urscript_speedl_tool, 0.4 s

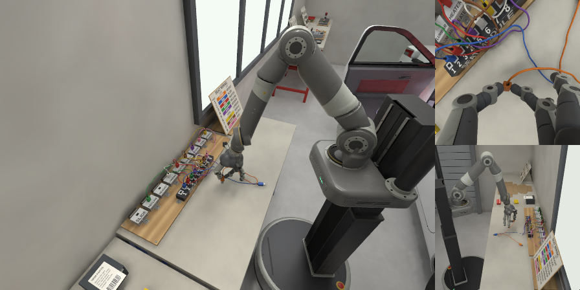R 27 841 741, -27 96 5, 91 24 34, 12, tips 0 -20 175, 30 95 176, 0 16 178, -30 94 176. Base. Camera 951, 0 65 76, 100 1 0

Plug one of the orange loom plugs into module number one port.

speedl(in_tool([-0.155, -0.236, 0.009, 0.10, 0.44, -0.90]), a=5)
rq_move(255)
set_thumb([0.000, 0.000, 0.000])
set_index([0.000, 0.000, 0.000])
set_middle([0.000, -0.004, -0.004])
set_ring([0.000, 0.000, 0.000])
set_base([0.000, 0.000, 0.000])
